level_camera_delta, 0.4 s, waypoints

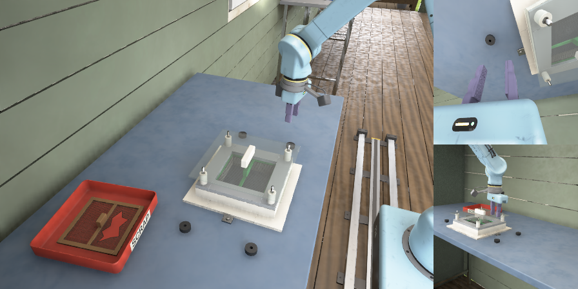R 199 453 764, 1 100 -1, -57 0 -82, 35. Base. Camera 585, 0 58 81, 100 0 0

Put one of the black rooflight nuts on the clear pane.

R520573517500477501500 B500500500
